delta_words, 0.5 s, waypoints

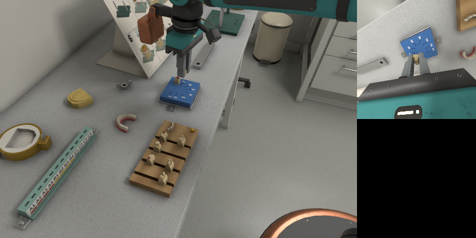R 25 442 640, 0 100 -1, -50 -1 -87, 15. Camera 522, 2 70 71, 100 -3 0

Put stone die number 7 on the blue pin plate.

R right 3 down 27 away 11 ccw 3 close 5
